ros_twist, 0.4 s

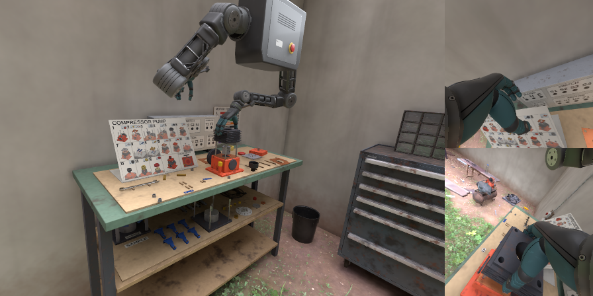R 149 60 225, -5 1 -100, 3 100 1, 96, tips 16 -9 123, 20 111 120, 4 110 125, -13 110 121. L 396 179 393, 0 0 -100, -94 -35 0, 58, tips 15 -10 125, 23 -83 125, 6 -83 126, -10 -40 66. Base. Camera -636 908 425, 68 -70 -24, -70 -71 6

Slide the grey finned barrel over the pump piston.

right_twist: {linear: {x: -0.001, y: -0.001, z: -0.071}, angular: {x: 0.00, y: 0.00, z: 0.00}}
right_gripper: {position: 0.090}
right_thumb: {thumb_x: 0.000, thumb_y: 0.000, thumb_z: 0.000}
right_index: {index_x: 0.000, index_y: 0.000, index_z: 0.000}
right_middle: {middle_x: 0.000, middle_y: 0.000, middle_z: 0.000}
right_ring: {ring_x: 0.000, ring_y: 0.000, ring_z: 0.000}
left_twist: {linear: {x: 0.000, y: 0.000, z: 0.000}, angular: {x: 0.00, y: 0.00, z: 0.00}}
left_gripper: {position: 0.058}
left_thumb: {thumb_x: 0.000, thumb_y: 0.000, thumb_z: 0.000}
left_index: {index_x: 0.000, index_y: 0.000, index_z: 0.000}
left_middle: {middle_x: 0.000, middle_y: 0.000, middle_z: 0.000}
left_ring: {ring_x: 0.000, ring_y: 0.000, ring_z: 0.000}
cmd_vel: {linear: {x: 0.000, y: 0.000}, angular: {z: 0.000}}
